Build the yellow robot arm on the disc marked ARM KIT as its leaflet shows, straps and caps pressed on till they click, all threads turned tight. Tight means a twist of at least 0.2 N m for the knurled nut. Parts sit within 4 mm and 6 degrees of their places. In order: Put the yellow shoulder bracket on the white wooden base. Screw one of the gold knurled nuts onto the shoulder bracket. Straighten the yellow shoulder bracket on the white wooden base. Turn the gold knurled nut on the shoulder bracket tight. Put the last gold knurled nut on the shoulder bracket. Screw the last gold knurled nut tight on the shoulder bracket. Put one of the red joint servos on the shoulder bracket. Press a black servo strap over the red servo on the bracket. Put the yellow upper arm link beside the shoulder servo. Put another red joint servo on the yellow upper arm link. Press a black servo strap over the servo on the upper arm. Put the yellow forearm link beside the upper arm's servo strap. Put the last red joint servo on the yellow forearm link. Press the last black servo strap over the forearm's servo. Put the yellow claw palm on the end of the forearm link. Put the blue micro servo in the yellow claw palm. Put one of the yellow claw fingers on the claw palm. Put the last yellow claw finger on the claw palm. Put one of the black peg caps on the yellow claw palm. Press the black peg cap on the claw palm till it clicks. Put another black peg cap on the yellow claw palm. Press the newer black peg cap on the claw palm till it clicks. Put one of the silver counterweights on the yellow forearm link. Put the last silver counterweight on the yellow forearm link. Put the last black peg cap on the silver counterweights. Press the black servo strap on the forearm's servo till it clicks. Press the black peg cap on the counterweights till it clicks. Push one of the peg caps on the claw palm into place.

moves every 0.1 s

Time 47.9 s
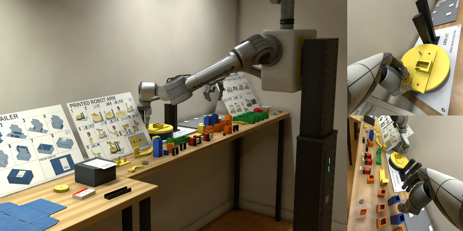C511 R555600889500600500403500478043t514521634i526580635m507580635r489543571e659575923 L461626834500600500525500403018t516465633i526430635m506431635r489454560e502565729

L501499499500491500500m500499500
L501499499500479500500t500501500
L502499500500465500500
L502500500500452501500i500501500
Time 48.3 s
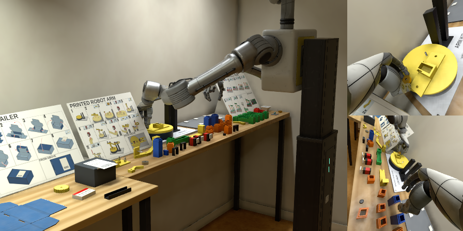C511 R555599889500600500403500478043t514521634i526580635m507580635r489543571e659575923 L461625833501600500553499415022t516467633i526428635m506430635r489454560e506571729

L502500501500446501500
L501499501500445501500
L501499501499445501500i499501499e516525550
L501499501498444501500
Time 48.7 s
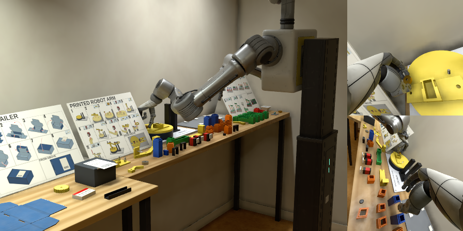C511 R555599889500600500403500478043t514521634i526580635m507580635r489543571e658575923 L461625833501600502598499480022t516468634i526429635m506430635r489454560e514585743

L501499502498444501500
L501499502498447501500t500501500i500499501m501501500r500503511e513503564
L501499501498459501500i500502501m501502500
L501499500498474501500
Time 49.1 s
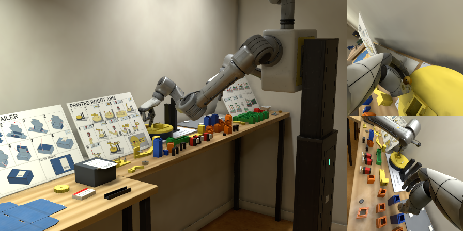C511 R555600890500600500403500478043t514521634i526580635m507580635r489543571e658575923 L461626834500600501585499552024t515470634i525429635m507431635r489457569e520589766

L501499499499495500500t500496500i500500499
L502499499499516500500t501489498i500502499m500504499r500499498
L501499498500535500500t501487497i499504499m499505498r500500497e489499463
L500500498500548500500t501488497i499505499m499506498r500500497
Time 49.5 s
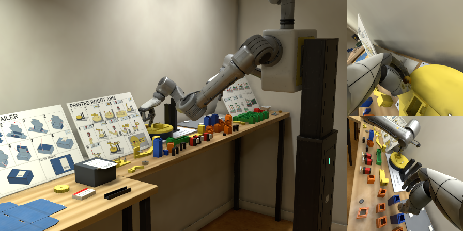C511 R555600890500600500403500478043t514521634i526580635m507580635r489543571e659575923 L461625834500600500593500536019t516467634i525430635m507432635r489456569e519589761

L500500498500554500500t501487496i499506498m500506497r500500497
L500499498501556499500t501485495i499507498m500506497r500500497e483483444
L501499498501556499500t501485495r500499497
L501499498501556499500t501486496r500499497
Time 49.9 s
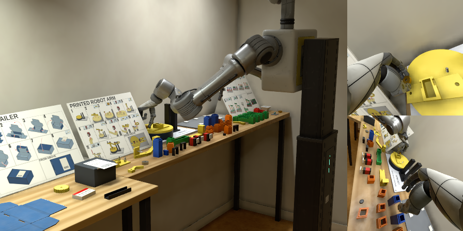C511 R555599889500600500402500478043t514521634i526580635m507580635r489543571e659575923 L461626834500600499590500457018t516466633i525431635m506433634r489456565e512582738

L501499498501555499500t500486496r500499497e479463467
L501499498502554499500t500489497i500506498m500505498
L500499498502542499500t500496499i500502499m500502499r500500501
L500498498502526499500t500501500i499500500m500501500
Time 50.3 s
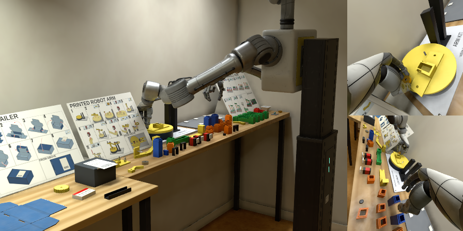C511 R555600889500600500402500478043t514521634i526580635m507580635r489543571e659576923 L461626834499600499537500407019t516466633i526430635m506432634r489455562e503567729

L501498499501504499500i499500500m500499500
L501499499500484500500t500501500i499500500
L502499499500466500500
L502500500500452500500i500501500
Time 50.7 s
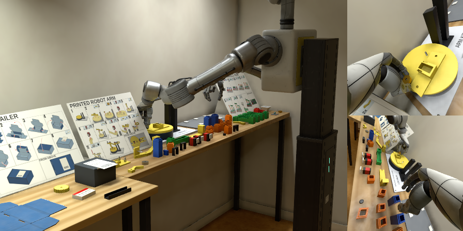C511 R555599889500600500403500478043t514521634i526580635m507580635r489543571e658575923 L461626833500600500553500415022t516467634i524428635m506430635r489455564e505570729

L501500501500446501500i501501500
L501499501500445501500
L501499501500445501500
L501500501499444501500e515518557
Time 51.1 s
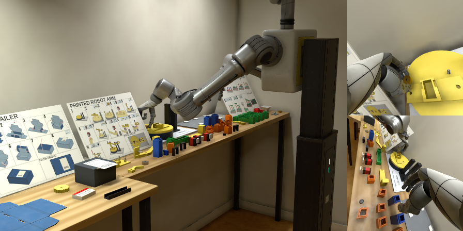C511 R555599889500600500403500478043t514521634i526580635m507580635r489543571e658575923 L461626834501600502598499480022t516468634i525429635m506431635r489455564e514585743

L501499501498444501500i499501500
L501498501498446501500t500501501i500500501m501500501r500501508
L501499501498459501500t500501500i500503500m501501501
L501499501498474500500t500494499i500502500m500501500r500501505
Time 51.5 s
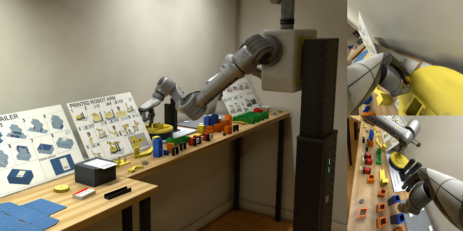C511 R555600890500600500403500478043t514521634i526580635m507580635r489543571e658575923 L461626834500600501585499552024t515470634i525430636m507431635r489456570e520588766

L501498499499495500500t501486497i500506498m499506498r500500498
L501499499499516501500t502481495i499507498m499508497e494498484
L500499498500535501500t501483495r500500497
L500499498500548500500t501485496i499507498r500500497
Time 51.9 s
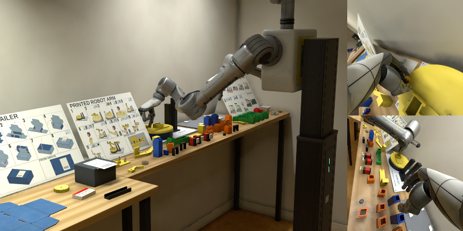C511 R555599890500600500403500478043t514521634i526580635m507580635r489543571e659575923 L461626834499600500593501536018t516467634i525432635m506433635r489456568e518588761

L500499498500554499500t501486496m500506498r500500497e484490443
L500499498500556499500t501488497i499506498m500505498r500500497
L501499498501556499500t500489497r500499497e483476448
L501499498502556499500t500490498i500504499m501504499r500499497
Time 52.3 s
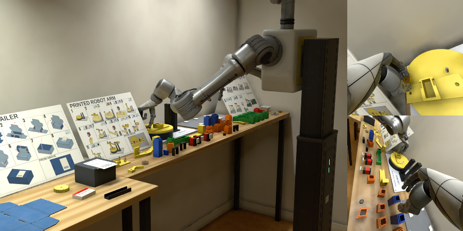C511 R555599889500600500402500478043t514521634i526580635m507580635r489543571e659575923 L461626834500600499590500457019t516467634i525431635m506433635r489456564e511581738

L501499498502556499500t500491498r500499497
L501499498501554499500t500492498r500499498
L501499498502542499500t500493498i499503499m500504498r500499498
L501498498502527499500t499495498m500503498r500499499
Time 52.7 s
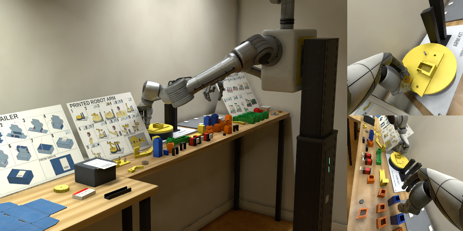C511 R555600889500600500402500478043t514521634i526580635m507580635r489543571e659575923 L461626834499600499537500407019t516466634i526431635m507432635r489455561e503566729

L501498499501513500500t499496499m500503499r500499501
L501498499501505500500t499495499i499505499m500504499
Lt500490497i499507498m499506498
Lt500489497i499508498m499507497r500500499
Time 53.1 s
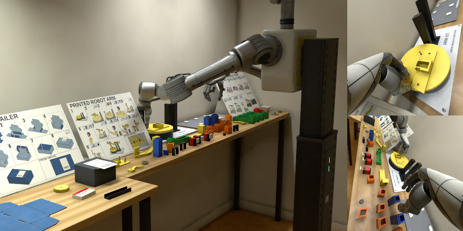C511 R555600889500600500403500478043t514521634i526580635m507580635r489543571e659575923 L461626834499600500525501403019t516466634i525430635m507432635r489454562e502563729

Lt500492498i499506499m500505498r500500499
L502499499t500497499i500502499m501502499
Lt500501500i500499500m501499500r500500501
L502499499500491500500t500501500m500499500
L502499500500479500500t500501500i500499500m500499500
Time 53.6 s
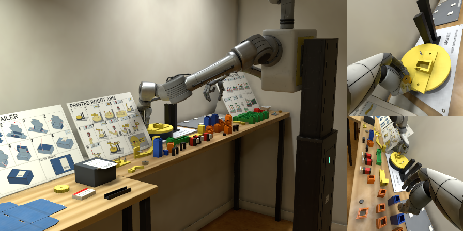C511 R555600889500600500403500478043t514521634i526580635m507580635r489543571e659575923 L461626833500600500531501405022t516467634i526429635m507430636r489454562e502564728

L502499500499465500500t500502500i500499500m500499500
L501500500500452500500i500499500m500499500
L501500501500446501500
L501499501500444501500e517532540
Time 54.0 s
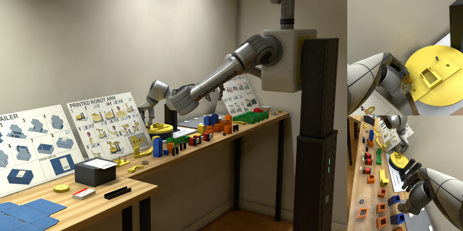C511 R555599889500600500402500478043t514521634i526580635m507580635r489543571e659575923 L461626833501600500581500442025t515469634i526427636m507428636r489454562e510578733

L501499501499444501500t500501500r500501501
L501499501499444501500i500501500r500502505
L502499502499444501500t500501500e514512563
L501498502498446501500t500500501i500502500m500502500r500502508
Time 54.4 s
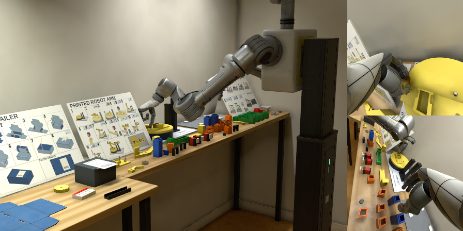C511 R555600889500600500403500478043t514521634i526580635m507580635r489543571e658575923 L461626834501600502598499522026t515470634i526428636m507428636r489456566e516587755

L501498501498458501500t500497501i500504500m500504500
L502498500498474501500t500495499i500502499m500503499r500500503
L501499499498496501500t501488497i499506499m499506498r500499498
L501499498499515500500t500497499i500501500m500502499r500499500
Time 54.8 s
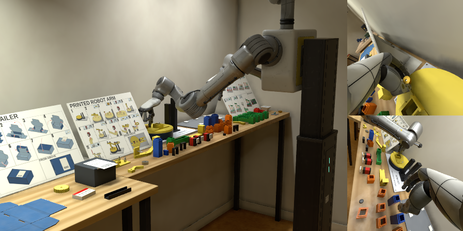C511 R555600890500600500403500478043t514521634i526580635m507580635r489543571e658575923 L461626834500600500582500557020t516468634i525431635m507431635r489456571e520588768

L500499498500534500500t500497499m500502499r500500501e489498463
L500499498500548500500t501491498i500503499m500505498r500500499
L501499497501554500500t501486496i499505498m500507497r500500497
L501499497501555499500t501486496m500506498r500500497e484483443
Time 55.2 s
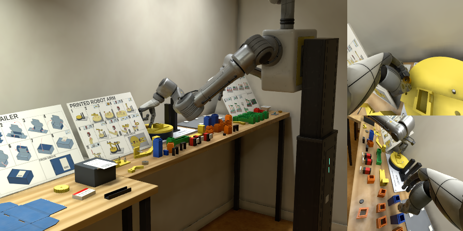C511 R555599890500600500402500478043t514521634i526580635m507580635r489543571e659575923 L461626834500600499600500497019t516467634i526432635m507431635r489456569e515586749

L501499497501556499500t501487497r500500497
L500499497501556499500t501487497i499505499m499507498r500500497
L500499498501556499500t501487496m499508497r500500497e480462467
L500499498502553499500t500490497i499505499m500507498
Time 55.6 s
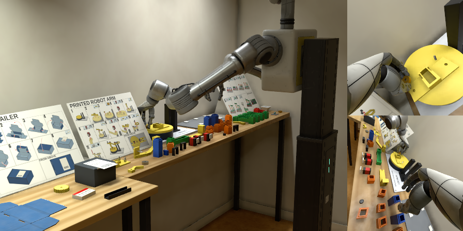C511 R555599889500600500402500478043t514521634i526580635m507580635r489543571e659575923 L462626834499600498565499424019t516466634i525432635m506431635r489456565e506573731

L500498497502541499500t500496499i500502499m500502499r500500501
L500498498502526499500t500501500i500500499m501500500
L500498499501505500500i500499500m500499500
L500498499501484500500t500501500
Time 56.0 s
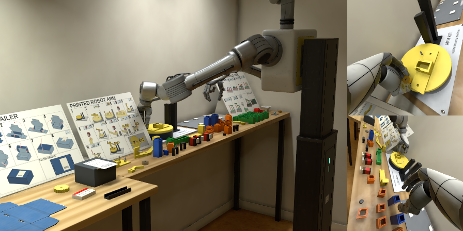C511 R555600890500600500403500478043t514521634i526580635m507580635r489543571e659575923 L461626834499600500531500405022t516468634i526430635m507429636r489456566e502564728

L501499499500466499500i500499500m500499500
L501500500500452500500t500501500
L501500500500446501500
L501499501500444501500
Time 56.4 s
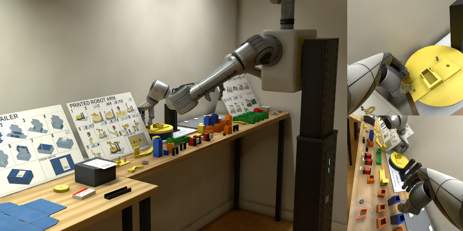C511 R555599889500600500403500478043t514521634i526580635m507580635r489543571e659575923 L461626833501600500582500442024t515468634i526428635m507428636r489456566e509577733

L501499501499444501500e515526550
L501499501499445501500
L501499502499445501500
L502499502498446501500m500502500r500501505e514504565
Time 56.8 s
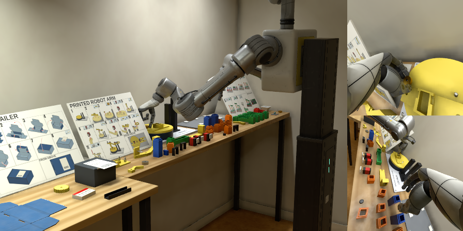C511 R555599889500600500403500478043t514521634i526580635m507580635r489543571e658575923 L461626834500600502598499522025t515470634i526429635m507428636r489456566e516587755

L502499501498459500500t500499500i500503501m500504500
L501499500498475500500t500495499i500501500m500502499
L501499499498496500500t501489497i499503499m499504498r500499498
L501499499499515501500t502483496i499506498m499507497r500500497
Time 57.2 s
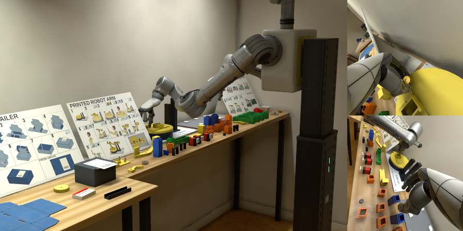C511 R555600890500600500403500478043t514521634i526580635m507580635r489543571e658575923 L461626834500600500582500557021t516468634i525430635m507431635r489457570e519587768

L500499498500534501500t501486496r500500497
L500499498500548500500t501485496i499507498m500507498r500500497e485494448
L500499498500555499500t501485495r500500497
L500499498501556499500t501485495r500500497
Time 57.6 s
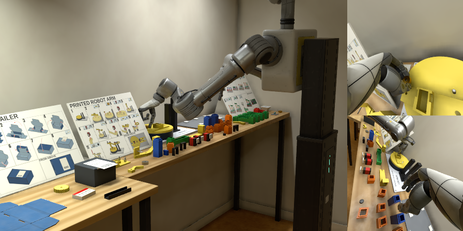C511 R555599889500600500403500478043t514521634i526580635m507580635r489543571e659575923 L461626834500600499600500497018t516466634i525431635m506433635r489456566e514585749

L501499498501556499500t500486496r500499497e484476450
L501499498501556500500t500486496i499505498r500499497
L501499498501556499500t500487496m500506497r500499497
L501499498501554499500t500487496r500499498
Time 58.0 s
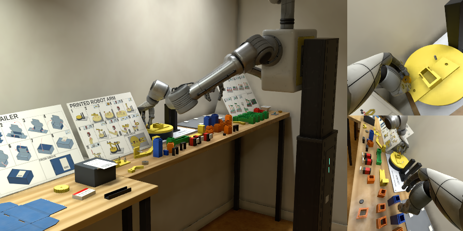C511 R555599889500600500402500478043t514521634i526580635m507580635r489543571e659575923 L461626834499600498565499424018t516466634i525431635m506432635r489455562e506573731

L500498498502542499500t500487496i499507498m500507497
L500498498502527499500t500486496m500508497r500498499
L501498499501513499500t499486496
Lt499486496
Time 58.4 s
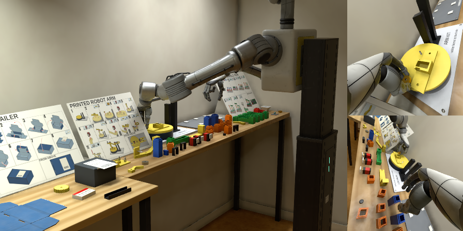C511 R555600890500600500403500478043t514521634i526580635m507580635r489543571e659575923 L461626834499600500526500404018t516465633i525430635m506432635r489453560e501562729

L501498499501501500500t499487496i499508498
Lt499487496
Lt499487496
Lt499489497i499506499m500507498
Lt500496499i500502499m500503499
Lt500501500i500499500m500500499
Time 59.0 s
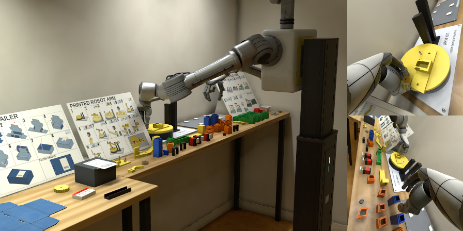C511 R555599889500600500403500478043t514521634i526580635m507580635r489543571e659575923 L461626834499600501526501403019t516465634i526430635m506431635r489453560e501562728

L501499499500491500500m500499500
L501499499500479500500t500501500i500499500
L502499500499465500500m500499500
L501499500499453500500
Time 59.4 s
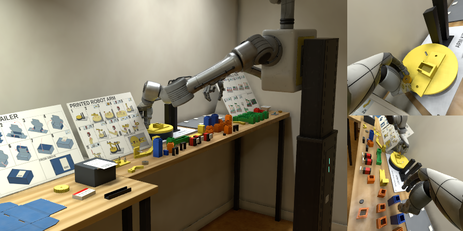C511 R555599889500600500403500478043t514521634i526580635m507580635r489543571e659575923 L461626833500600500553500415022t516467634i526428635m506430635r489453560e504569729

L502500501500446501500
L501500501500444501500e516532538
L501499501500444501500
L501499502499445501500
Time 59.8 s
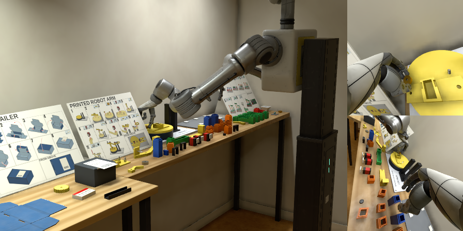C511 R555600889500600500403500478043t514521634i526580635m507580635r489543571e658575923 L461626833501600502598499481023t515468634i526428635m506429635r489453560e512583742

L501499502498445501500i500501500
L501499501498446501500t500501500i500500501r500504511e514505565
L502499501498458501500i500503500m501503500
L502499500498474500500t500498500i499500500m501500500r500502508
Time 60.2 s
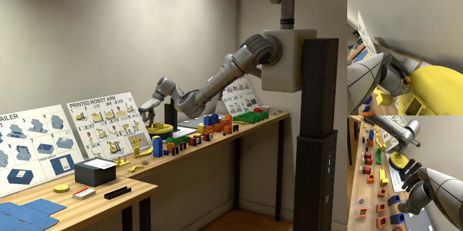C511 R555600890500600500403500478043t514521634i526580635m507580635r489543571e658575923 L461626834500600501585499552025t515470634i526429635m507430635r489457569e518587765

L501499499499496500500t501492498i499502499m500502499r500499501
L501499499499516500500t501486497i499505499m499504499r500500497
L500499498499534500500t501483495i499507498m499507498r500500497e488497464
L500499498500548500500t501485496r500500497
